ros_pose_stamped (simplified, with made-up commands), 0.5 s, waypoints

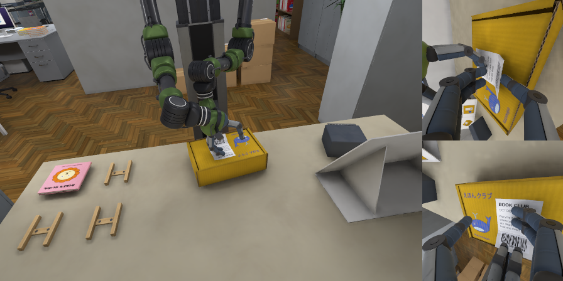R 618 22 108, -8 45 -89, 15 -88 -46, 69, tips 0 -45 146, 12 40 146, -12 40 146. L 557 -21 105, 72 13 -68, -67 -12 -73, 22, tips 0 20 146, 12 -18 147, -12 -19 147. Base. Camera 1224 -75 595, -79 4 -61, 12 99 -8
right_pose: {position: {x: 0.6182, y: 0.0217, z: 0.1081}, orientation: {x: -0.968, y: -0.084, z: 0.018, w: 0.235}}
right_gripper: {position: 0.0685}
right_thumb: {thumb_x: 0.0000, thumb_y: -0.0453, thumb_z: 0.1456}
right_index: {index_x: 0.0115, index_y: 0.0402, index_z: 0.1460}
right_middle: {middle_x: -0.0115, middle_y: 0.0404, middle_z: 0.1463}
left_pose: {position: {x: 0.5565, y: -0.0212, z: 0.1053}, orientation: {x: -0.702, y: 0.589, z: -0.256, w: 0.308}}
left_gripper: {position: 0.0218}
left_thumb: {thumb_x: 0.0000, thumb_y: 0.0205, thumb_z: 0.1456}
left_index: {index_x: 0.0115, index_y: -0.0182, index_z: 0.1467}
left_middle: {middle_x: -0.0115, middle_y: -0.0187, middle_z: 0.1471}
base: {forward: 0.0000, left: 0.0000, turn_left: 0.000}

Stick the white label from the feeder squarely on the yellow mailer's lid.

right_pose: {position: {x: 0.6170, y: 0.0226, z: 0.1007}, orientation: {x: -0.966, y: -0.086, z: 0.022, w: 0.242}}
right_gripper: {position: 0.0830}
right_thumb: {thumb_x: 0.0000, thumb_y: -0.0450, thumb_z: 0.1457}
right_index: {index_x: 0.0115, index_y: 0.0551, index_z: 0.1473}
right_middle: {middle_x: -0.0115, middle_y: 0.0545, middle_z: 0.1466}
left_pose: {position: {x: 0.5371, y: -0.0248, z: 0.1086}, orientation: {x: -0.703, y: 0.589, z: -0.255, w: 0.307}}
left_gripper: {position: 0.0193}
left_thumb: {thumb_x: 0.0000, thumb_y: 0.0184, thumb_z: 0.1453}
left_index: {index_x: 0.0115, index_y: -0.0183, index_z: 0.1467}
left_middle: {middle_x: -0.0115, middle_y: -0.0195, middle_z: 0.1470}
base: {forward: 0.0001, left: 0.0001, turn_left: 0.000}
